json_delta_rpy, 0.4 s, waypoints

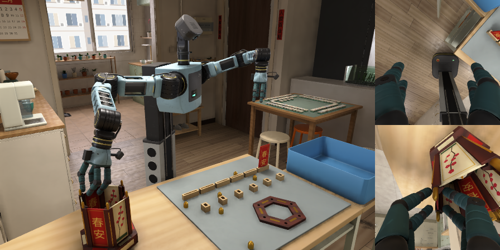R 48 -765 165, -11 -37 -92, 96 -29 0, 17, tips 18 -17 131, 19 16 131, -19 17 131, -19 -16 131. L 430 129 291, 0 0 -100, 0 -100 0, 112, tips 19 66 131, 19 -66 131, -19 -66 131, -19 66 131. Base. Camera 606 -1351 620, -35 88 -32, 93 37 -1

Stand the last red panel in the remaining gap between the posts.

{"right": {"position": {"x": 65.2, "y": 36.4, "z": 57.3}, "rotation": {"roll": 0.1, "pitch": 0.0, "yaw": 11.5}, "grip": 0.17, "thumb": {"thumb_x": 0.0, "thumb_y": -0.4, "thumb_z": 0.0}, "index": {"index_x": 0.0, "index_y": 0.7, "index_z": 0.0}, "middle": {"middle_x": 0.0, "middle_y": 0.7, "middle_z": -0.1}, "ring": {"ring_x": 0.0, "ring_y": -0.7, "ring_z": 0.1}}, "left": {"position": {"x": -0.3, "y": 0.6, "z": 0.0}, "rotation": {"roll": -0.1, "pitch": 0.0, "yaw": 0.0}}}
